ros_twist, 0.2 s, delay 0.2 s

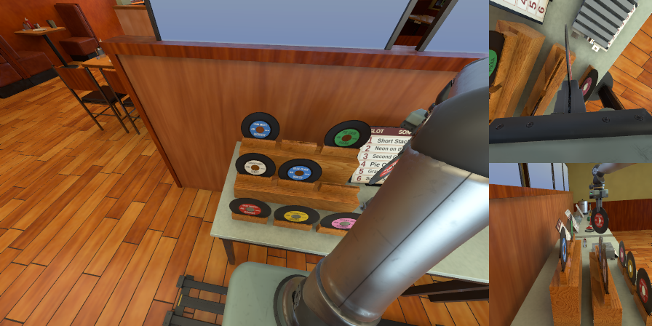R 447 -279 368, 0 0 -100, -83 -56 0, 1. Base. Camera 10 162 728, 66 10 -74, 15 -99 0

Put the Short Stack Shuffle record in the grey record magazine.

twist: {linear: {x: -0.030, y: -0.106, z: -0.040}, angular: {x: 0.01, y: 0.00, z: 0.66}}
gripper: {position: 0.000}
cmd_vel: {linear: {x: 0.000, y: 0.000}, angular: {z: 0.00}}
